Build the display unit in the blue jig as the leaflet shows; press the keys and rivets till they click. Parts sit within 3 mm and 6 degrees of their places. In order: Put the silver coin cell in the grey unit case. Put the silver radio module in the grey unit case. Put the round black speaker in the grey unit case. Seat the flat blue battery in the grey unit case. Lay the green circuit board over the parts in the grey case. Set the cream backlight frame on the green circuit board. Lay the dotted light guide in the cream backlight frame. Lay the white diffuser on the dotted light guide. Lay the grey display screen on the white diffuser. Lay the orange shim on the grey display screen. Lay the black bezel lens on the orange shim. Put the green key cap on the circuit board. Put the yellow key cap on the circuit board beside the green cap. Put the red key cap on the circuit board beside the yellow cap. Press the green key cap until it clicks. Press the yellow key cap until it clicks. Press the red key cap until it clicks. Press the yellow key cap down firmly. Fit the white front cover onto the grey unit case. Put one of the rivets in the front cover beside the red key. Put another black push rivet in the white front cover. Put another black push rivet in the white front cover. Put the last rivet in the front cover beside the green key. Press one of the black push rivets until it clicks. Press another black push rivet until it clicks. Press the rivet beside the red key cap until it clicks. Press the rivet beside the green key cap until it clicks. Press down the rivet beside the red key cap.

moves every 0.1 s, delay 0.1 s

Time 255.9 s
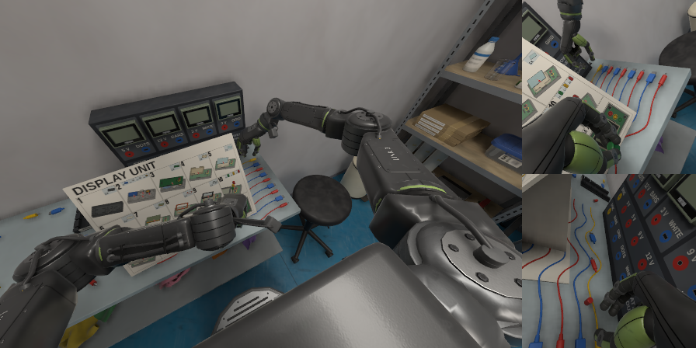C550 R482628384497600500400497500024t515527625i524566625m506566625r490540566l478539559e557563332 L483618305500600500496500400005t514464625i523447624m506442625r490457556l478458551e408587266 E475549

R491506499501500501500
R496501499
hold
hold
hold
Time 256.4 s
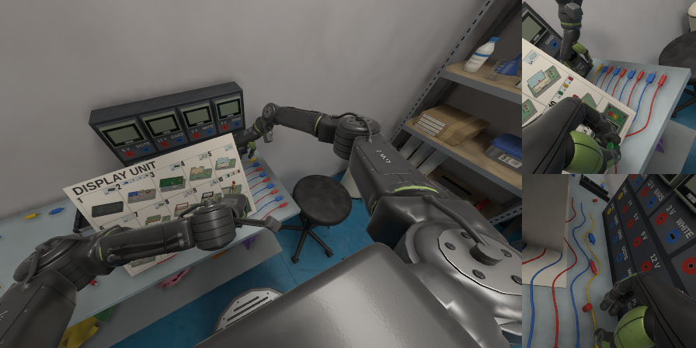C550 R480630384496600501400496500024t515527625i524566625m506566625r490540566l478539559e555565332 L483618305500600500496500400005t514464625i523447624m506442625r490457556l478458551e408587266 E475549

hold
R500497499 L499499498
hold
L499499498
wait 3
R491501493
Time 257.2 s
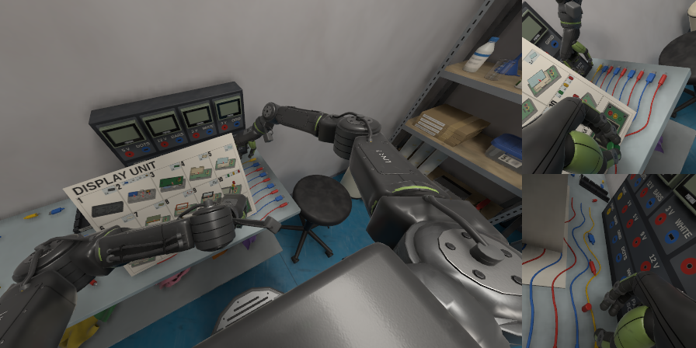C550 R480630384496600501400496500024t515527625i524566625m506566625r490540566l478539559e555565332 L483618305500600500496500400005t514464625i523447624m506442625r490457556l478458551e408587266 E475549

R482505487e491501501
R481510487e489503500
R486511491e489506500
R494508495
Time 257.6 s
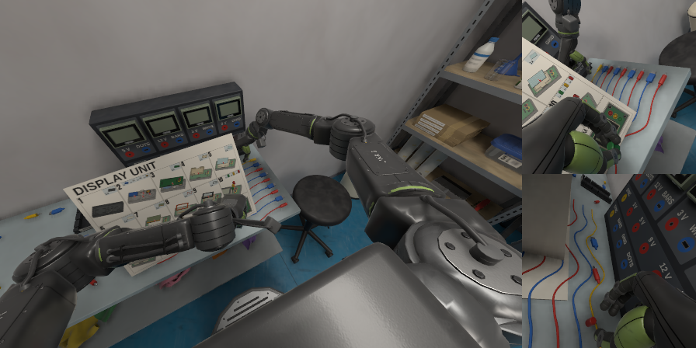C550 R474633380496600501400496500024t515527625i524566625m506566625r490540566l478539559e553565332 L483618305500600500496500400005t514464625i523447624m506442625r490457556l478458551e408587266 E475549

hold
L500499499
hold
R499500499
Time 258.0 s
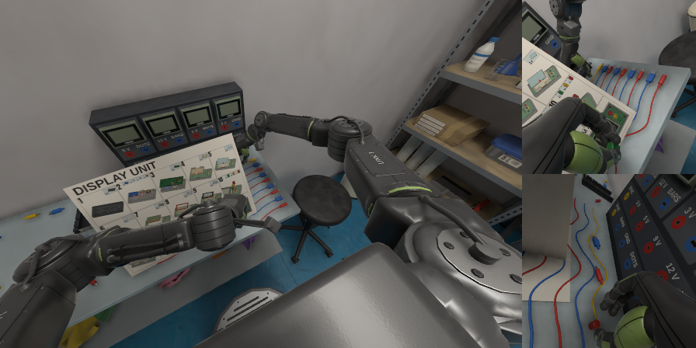C550 R473635380496600501400496500024t515527625i524566625m506566625r490540566l478539559e551567332 L483618305500600500496500400005t514464625i523447624m506442625r490457556l478458551e408587266 E475549

R499507499
R499514499501500500500
R500516499
R500513499
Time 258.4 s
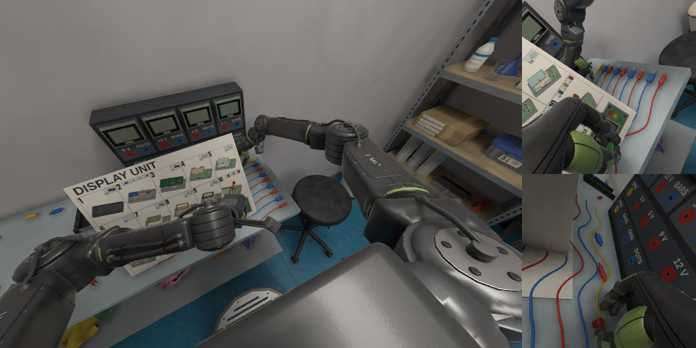C550 R473639380496600502400496500024t515527625i524566625m506566625r490540566l478539559e550569331 L483618305500600500496500400005t514464625i523447624m506442625r490457556l478458551e408587266 E475549

R500510498
R499507498
hold
R500503498
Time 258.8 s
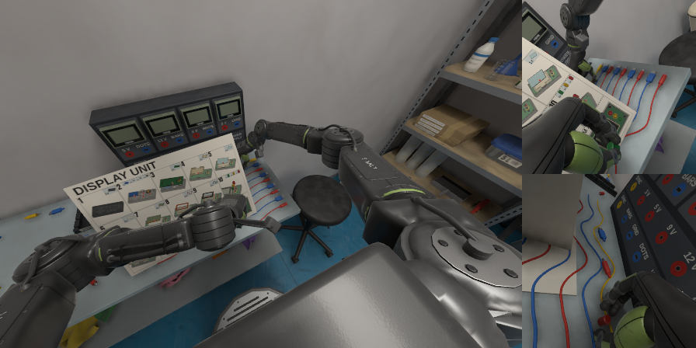C550 R472643380495600502400495500025t515527625i524566625m506566625r490540566l478539559e549572331 L483618305500600500496500400005t514464625i523447624m506442625r490457556l478458551e408587266 E475549

hold
hold
R501499498
R502496497t499506499i500496500m500495500
R501495497t500506500
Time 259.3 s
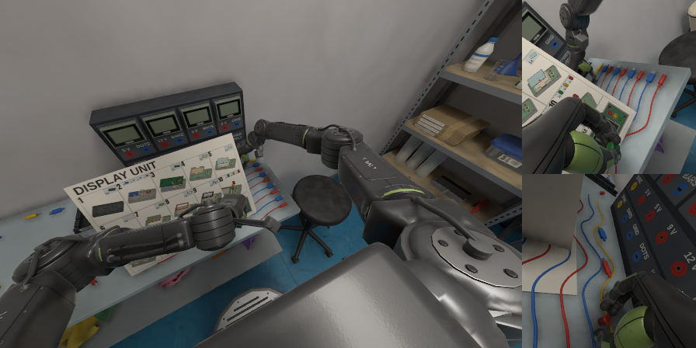C550 R473643380496600502400496500024t515527625i524566625m506566625r490540566l478539559e549572331 L483618305500600500496500400005t514464625i523447624m506442625r490457556l478458551e408587266 E475549

Ri500495500
Rt500504500i500495500m500495500
Rt500504500i500495500m500495500
Rt500505500i500495500m500495500
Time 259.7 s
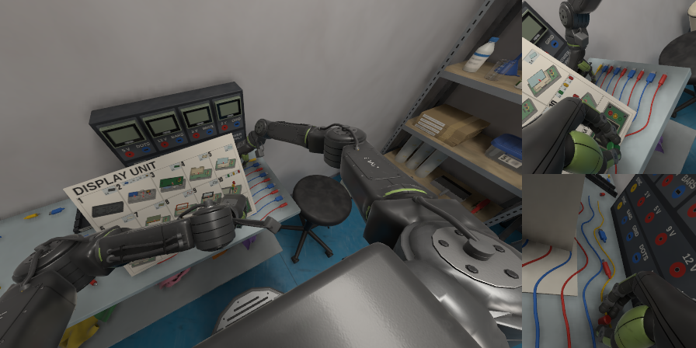C550 R473642380496600502400496500011t515534624i524560625m506560625r490540566l478539559e550571331 L483618305500600500496500400005t514464625i523447624m506442625r490457556l478458551e408587266 E475549

Ri500495500m500495500
Rt500499500i500495500m500500499
Ri500495500m500501499 Lt500492497m499507497l501500501
Rt500505499i499499500m500497499
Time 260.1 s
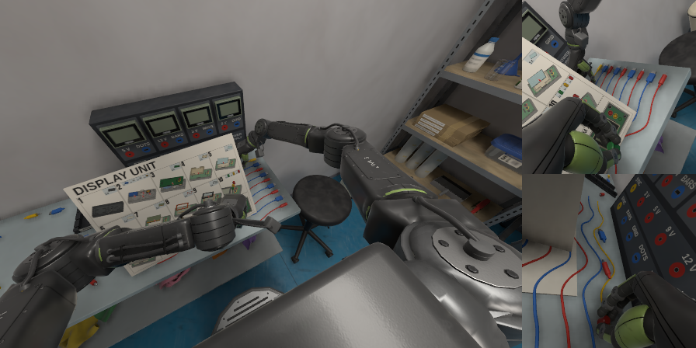C550 R473642380496600502400496500007t515535625i524555626m506558626r490540566l478539559e550571331 L483618305500600500496500400005t514464625i523447624m506442625r490457556l478458551e408587266 E475549

Rt500511498i499498499m500494499r500500499l501500499
Rt500510498r500500497l501500497
Rt500509497i499497498
Rt500509497i499496498m499494497r500500497
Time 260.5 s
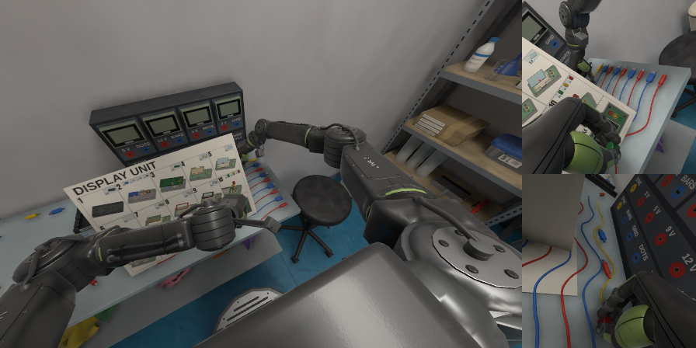C550 R473642380496600502400496500005t515536625i524554626m507558626r490540564l479539558e550571331 L483618305500600500496500400004t515463624i523447624m506442625r490457556l478458551e408587266 E475549

R500498499r500500497l501501498
R500495499i499497499l501501498
R500491499r500500497l500501498
R499486499
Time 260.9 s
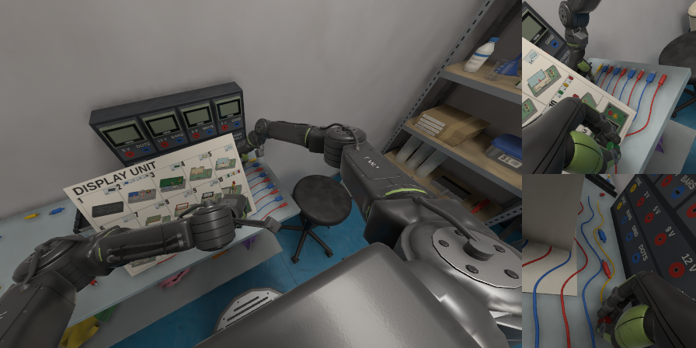C550 R473641380496600502400496500004t515536625i523553625m506557626r490540561l479540555e550570331 L483618305500600500496500400004t515463624i523447624m506442625r490457556l478458551e408587266 E475549

R499483498i500497499r500501497l500500498e502489503
R500482498
R500484499
Rt499509497i499498499r500501499l500501499
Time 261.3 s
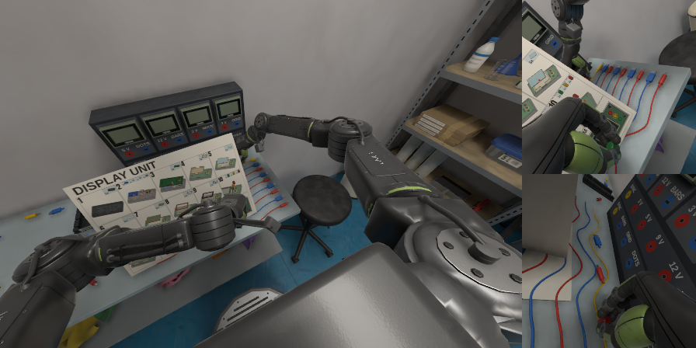C550 R473634380496600502400496500004t516536625i524553625m506557626r490541558l479540553e552566332 L483618305500600500496500400004t515463624i523447624m506442625r490457556l478458551e408587266 E475549

R500496498
hold
Rm500493497r499501499l500501499
R500498500
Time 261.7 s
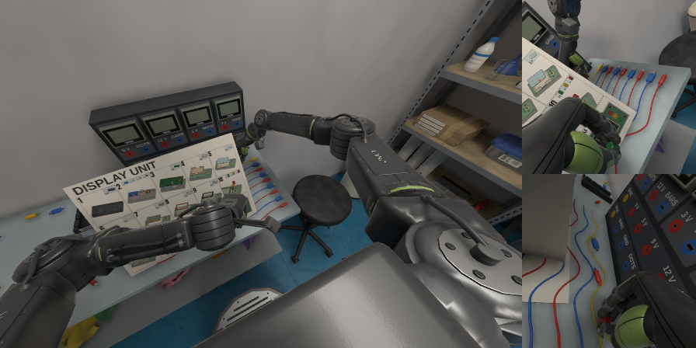C550 R473633379496600502400496500004t515536625i523554625m506557626r490541557l478541552e553565332 L483618305500600500496500400004t515463624i523447624m506442625r490457556l478458551e408587266 E475549

R504491502
R509486503
R515488506
R517494507
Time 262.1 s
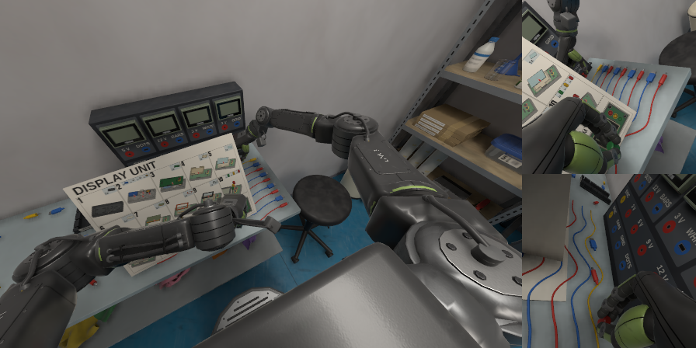C550 R476630381496600502400496500004t515536625i523554625m506557626r490542556l478542551e555564332 L483618305500600500496500400004t515463624i523447624m506442625r490457556l478458551e408587266 E475549

R511497505
hold
R499499498 Lt498493498
hold
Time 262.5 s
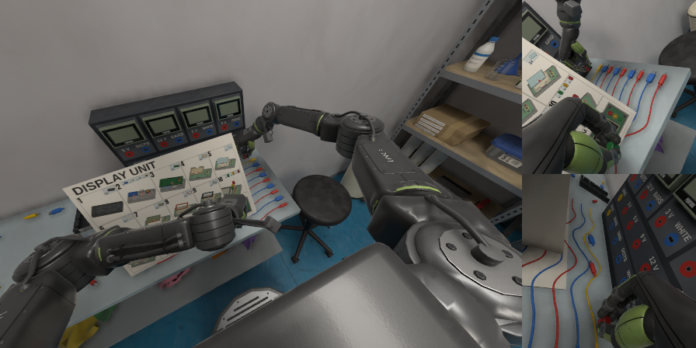C550 R480629383496600502400496500004t515536625i523554625m506557626r490542556l478542551e556564332 L483618305500600500496500400004t515463624i523447624m506442625r490457556l478458551e408587266 E475549

hold
hold
R507492498500501499500t498508498i500499500r500501500
R515485498499502498500
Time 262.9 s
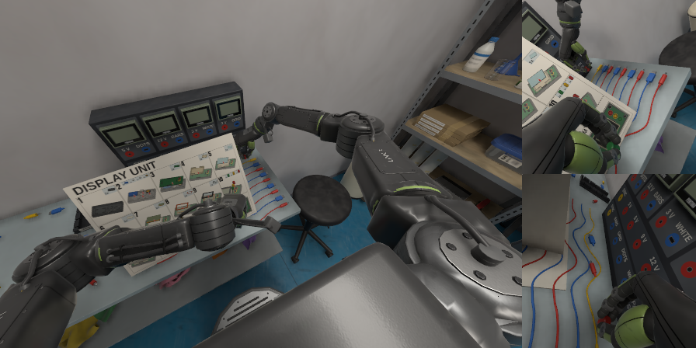C550 R480629383496600502400496500004t515536625i523554625m506557626r490542556l478542551e558563332 L483618305500600500496500400004t514464624i523447624m506442625r490457556l478458551e408587266 E475549

R521477498499502498500e519484498
R523472496499503498500e521480498
R521464494499506498500
R517458492499508499500
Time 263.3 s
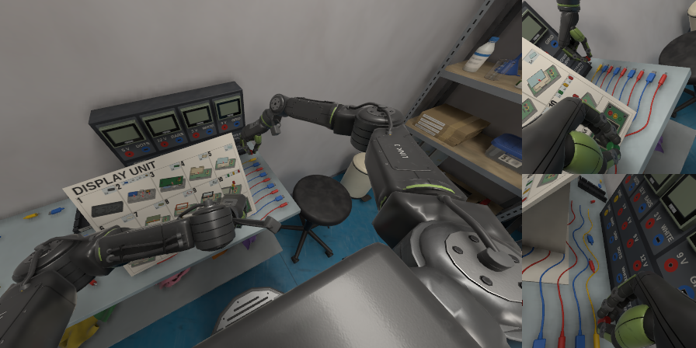C550 R490619382499600501400499505004t515536625i523554625m506557626r490543557l478542551e568555330 L483618305500600500496500400004t514464624i523447624m506442625r490457556l478458551e408587266 E475549

R514455491499510499500t499509497m500492496
R511453490499511500500t499510496i500498499
R508452489499512500500t499512496m500491496r500500499e517475492
R506452489500513500500m499491495e514474492
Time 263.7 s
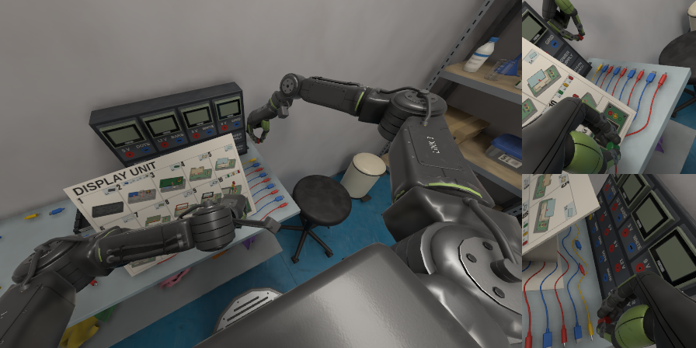C550 R496599379500600500402500521004t515536625i524553625m506557626r490543556l478542551e578544327 L483618305500600500496500400004t514464624i523447624m506442625r490457556l478458551e408587266 E475549

R502453487500514500500e513477491
R498455486500516500500e509478492
R495459486499517500500e502479495
R492462487499516500500e499480496
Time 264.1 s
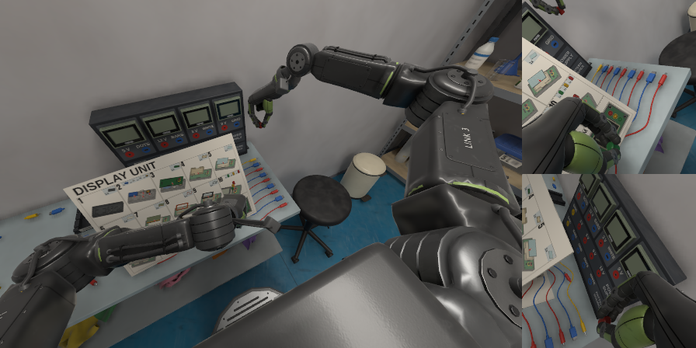C550 R496579374500600500410500543004t515537625i524553625m506557625r490543556l478542551e583534323 L483618305500600500496500400004t514464624i523447624m506442625r490457556l478458551e407587266 E475549

R491464487500516500500e496480497
R491467488500515500500e495481497
R493474490499512500500
R495481492499508500500
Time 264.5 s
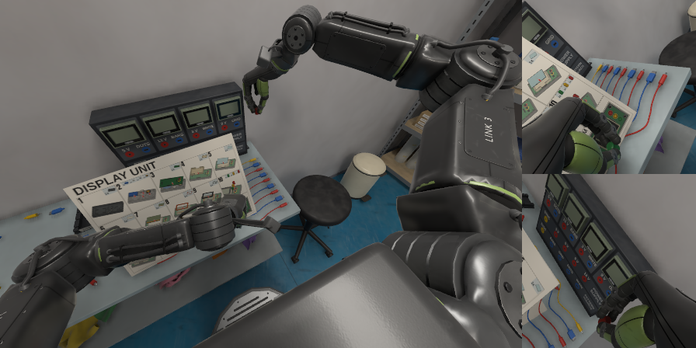C550 R494566370500600500421499561004t515537625i524553625m506557625r490543556l478542551e582528322 L483618305500600500496500400004t514464624i523447624m506442625r490457556l478458551e408587266 E475549

R497490495500504500500
hold
hold
hold
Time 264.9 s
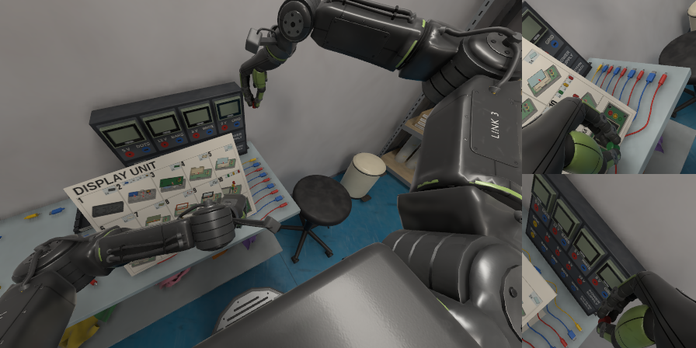C550 R492561368500600500426500567004t515537625i524553625m506557625r490543556l478542551e580525322 L483618305500600500496500400004t514464624i523447624m506442625r490457556l478458551e408587266 E475549

hold
hold
R499499498
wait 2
B500500501
B500500508
B500500521
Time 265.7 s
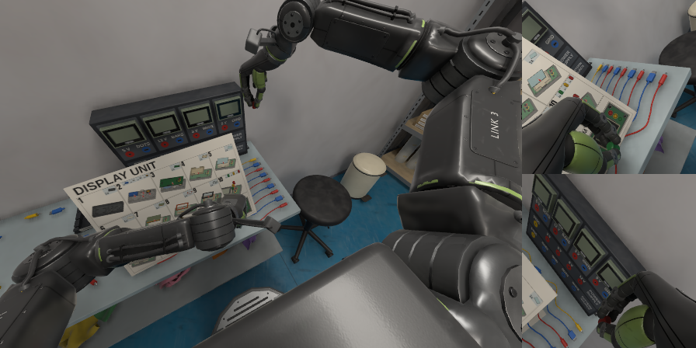C550 R492561368499600500426500567004t515537625i524553625m506557625r490543556l478542551e580525322 L483618305500600500496500400004t514464624i523447624m506442625r490457556l478458551e407587266 E475549

B500500535
B500500548
B500499559
R499499498 B499499566
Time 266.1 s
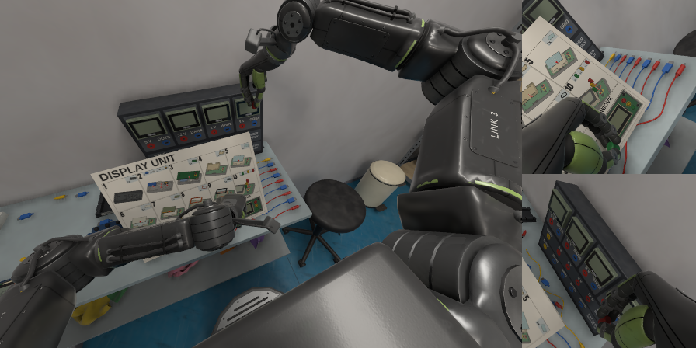C550 R492561368499600500426500567004t515537625i524553625m506557625r490543556l478542551e580525322 L483618305500600500496500400004t514464624i523447624m506442625r490457556l478458551e408587266 E475549

B499499570
B500500571
B500500569
B500499563
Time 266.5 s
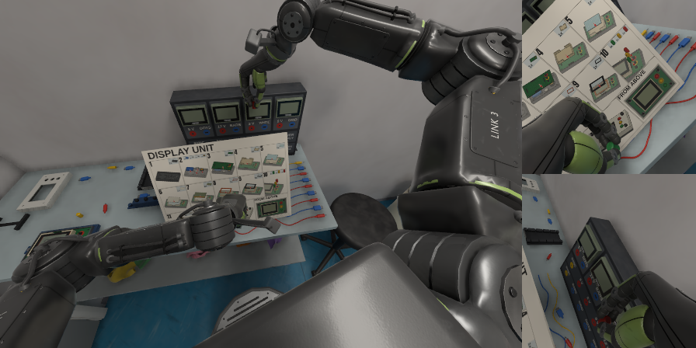C550 R492561368499600500426500567003t515537625i524553625m506557625r490543556l478542551e583525320 L483618305500600500496500400004t514464624i523447624m506442625r490457556l478458551e409587269 E475549

B500499555
B500500544
B500500531
B500500516
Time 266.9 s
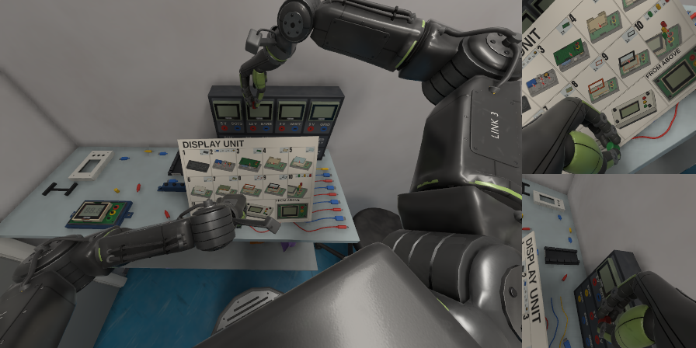C550 R492561368500600500426500567003t515537625i524553625m506557625r490543556l478542551e581525322 L483618305500600500496500400004t514464624i523447624m506442625r490457556l478458551e408587266 E475549

B501502504
B503509499
B507519499
B512529500
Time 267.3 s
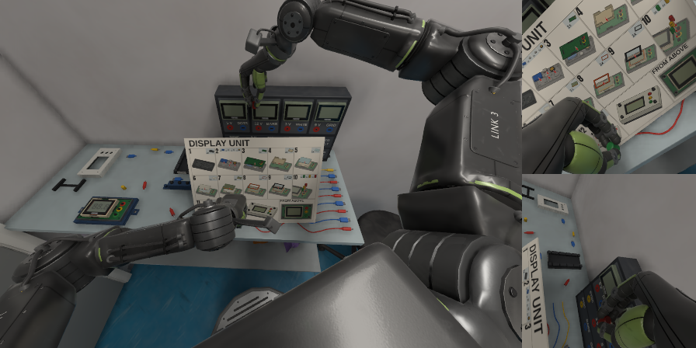C550 R492561368499600500426499567003t515537625i524553625m506557625r490543556l478542551e580525322 L482618305500600500496500400004t514464624i523447624m506442625r490457556l478458551e407587266 E475549

B516537501
B519545501
B521551500
B523556500
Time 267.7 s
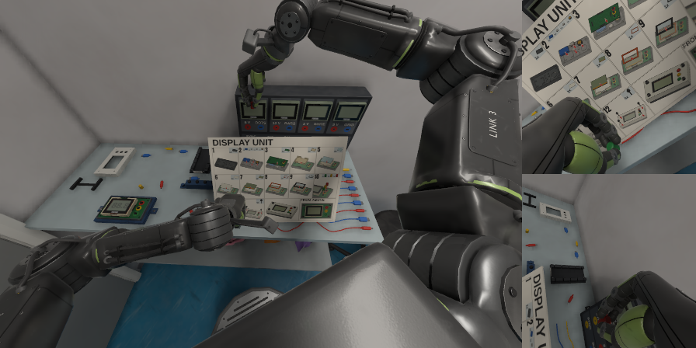C550 R491561368500600500426500567003t515537625i524553625m506557625r490543556l478542551e582525322 L482618305500600500496500400004t514464624i523447624m506442625r490457556l478458551e409587266 E475549

B525559501
B525560501
B525560500
B525559500
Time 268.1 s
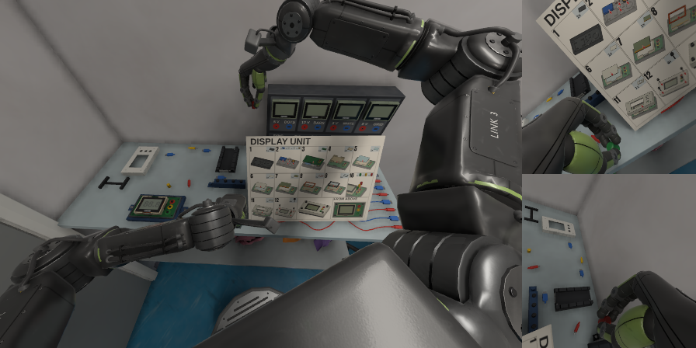C550 R492561368500600500426500567003t515537625i524553625m506557625r490543556l478542551e580525322 L483618305500600500496500400004t514464624i523447624m506442625r490457556l478458551e408587266 E475549

B524556500
B521551501
B518544501
Rt498512496m500490496 B515537500
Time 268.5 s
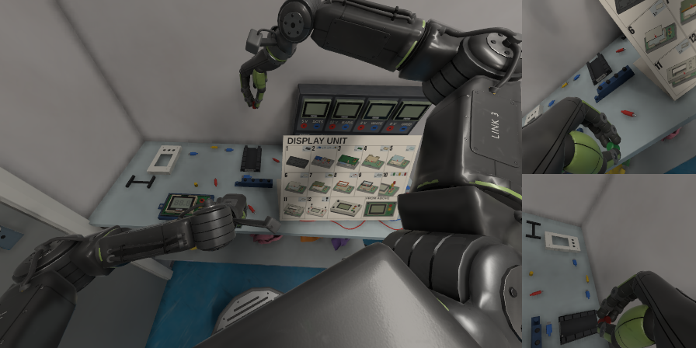C550 R493561368500600500426500567003t515537625i524553625m506557625r490543556l478542551e582525321 L483618305500600500496500400004t514464624i523447624m506442625r490457556l478458551e409587266 E475549

B512529500
B508519500
B504509500
hold
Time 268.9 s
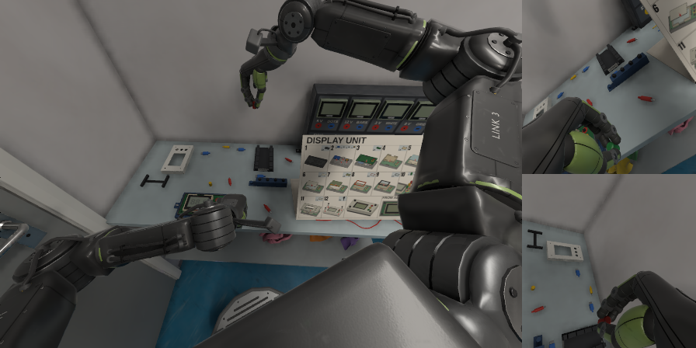C550 R493561368500600500426500567004t515537625i524553625m506557626r490543556l478542551e582525322 L484618305501600500496500400004t514464624i523447624m506442625r490457556l478458551e410587266 E475549

hold
hold
hold
hold
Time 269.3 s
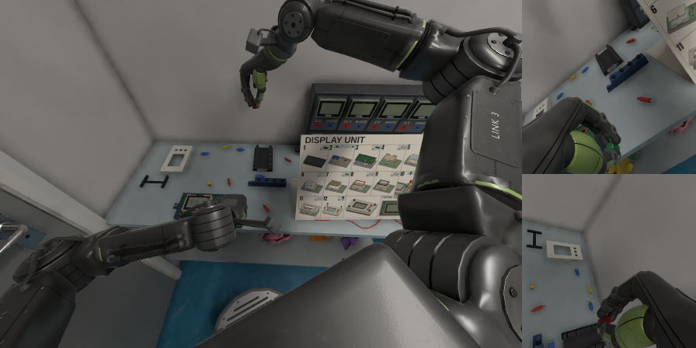C550 R492561368499600500426500567004t515537625i524553625m506557626r490543556l478542551e580525321 L483618305500600500496500400004t514464624i523447624m506442625r490457556l478458551e407587266 E475549

hold
hold
hold
hold
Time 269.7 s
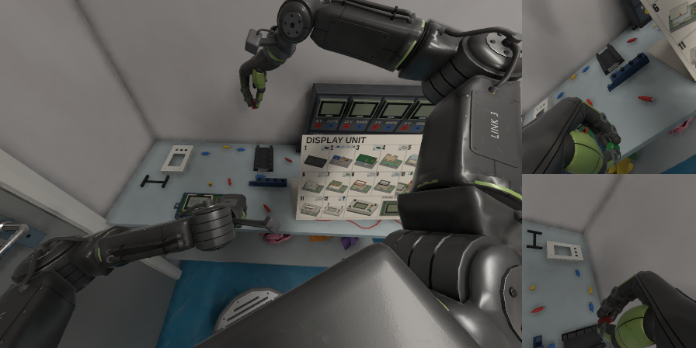C550 R492561368500600500426500567004t515537625i524553625m506557626r490543556l478542551e581525322 L483618305500600500496500400004t514464624i523447624m506442625r490457556l478458551e408587266 E475549

Lt500492498m500506497
Le497492503
Le494480508
Le493472511
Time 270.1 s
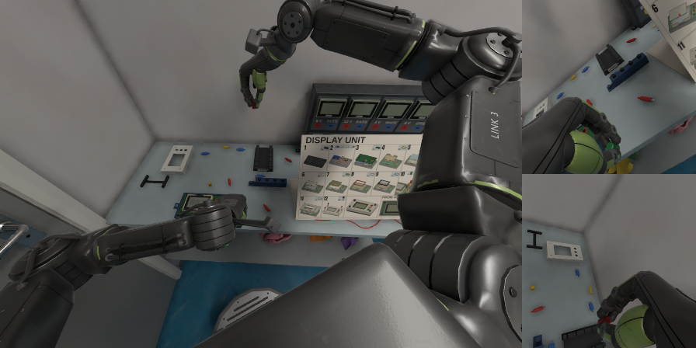C550 R492561368500600500426500567004t515537625i524553625m506557626r490543556l478542551e580525322 L483618305500600500496500400004t515463624i523447624m506442625r490457556l478458551e407586267 E475549

Le494469511
Le496469510
Le498474508
hold
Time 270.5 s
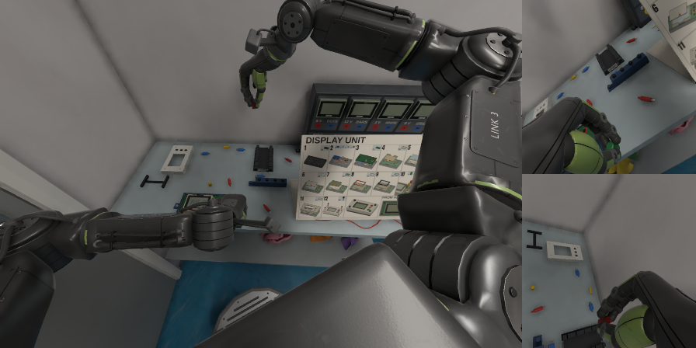C550 R492561368500600500426500567004t515537625i524553625m506557626r490543556l478542551e580525322 L483618305500600500496500400004t515463624i523447624m506442625r490457556l478458551e405571272 E475549

hold
L496501501500503500500
L492502504500507500500
L488504507501512500500
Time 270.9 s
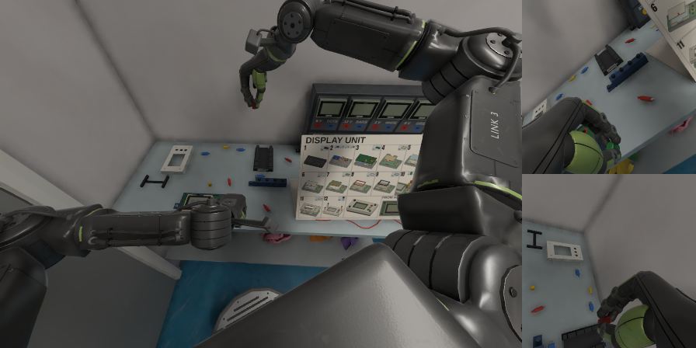C550 R492561368500600500426500567004t515537625i524553625m506557626r490543556l478542551e580525322 L482619306500600500493500400004t515463624i523447624m506442625r490457556l478458551e404570272 E475549

L485505509501515499500e478492485
L484506510501516499500e478491484
L484507511501517500500e479493484
L484507510501517500500t499491497m500507497e482493485
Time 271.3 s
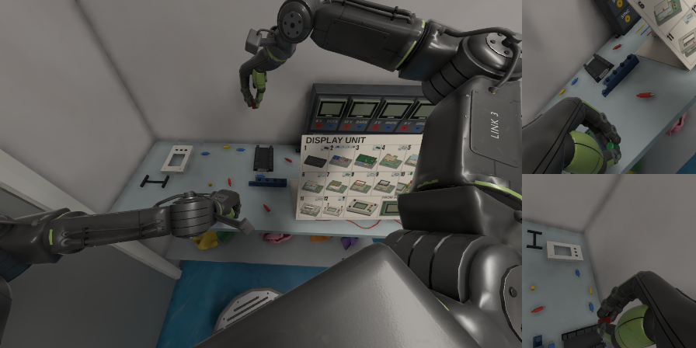C550 R492561368500600500426500567004t515537625i524553625m506557626r490543556l478542551e581525322 L475622311500600501467501406004t515463624i523447624m506442625r490457556l478458551e393566264 E475549

L483507511501516499500t499490497i499502500e485491487
L483506511501516499500t499489496m500508496l500500499
L483506510501517500500i499503499
L483506510501517500500
